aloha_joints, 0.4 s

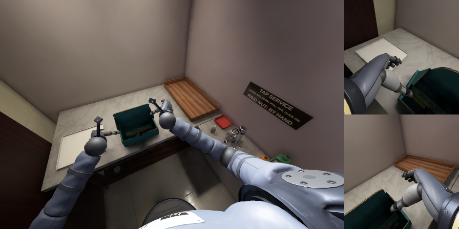R joints 30 17 -45 106 -17 -75 113, 624 -71 1014, 63 44 -64, 64 -76 11, 94, tips 15 -8 124, 21 102 125, 4 101 126, -12 100 122, -28 99 105. L joints 14 29 -29 113 -7 -77 117, 576 222 942, 60 -37 -71, -43 -90 11, 92, tips 15 8 124, 21 -99 126, 4 -101 125, -13 -100 121, -27 -97 106. Torso joints 780. Base. Camera 128 -21 1490, 65 -18 -74, -27 -96 0
[0.244, 0.504, -0.499, 1.966, -0.123, -1.350, 2.037, 0.96, 0.015, 0.008, 0.124, 0.021, -0.099, 0.126, 0.004, -0.101, 0.125, -0.013, -0.100, 0.121, -0.027, -0.097, 0.106, 0.516, 0.302, -0.785, 1.852, -0.305, -1.316, 1.977, 0.98, 0.015, -0.008, 0.124, 0.021, 0.102, 0.125, 0.004, 0.101, 0.126, -0.012, 0.100, 0.122, -0.028, 0.099, 0.105, 0.780, 0.000, 0.000, 0.000]

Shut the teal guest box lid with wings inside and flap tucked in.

[0.465, 0.586, -0.477, 1.788, 0.287, -1.422, 1.698, 0.99, 0.015, 0.008, 0.125, 0.021, -0.102, 0.126, 0.004, -0.102, 0.125, -0.013, -0.103, 0.122, -0.028, -0.102, 0.104, 0.784, 0.290, -0.802, 1.792, -0.181, -1.474, 1.661, 1.00, 0.015, -0.009, 0.124, 0.021, 0.102, 0.126, 0.004, 0.102, 0.126, -0.012, 0.103, 0.121, -0.028, 0.102, 0.104, 0.780, 0.000, 0.000, 0.000]
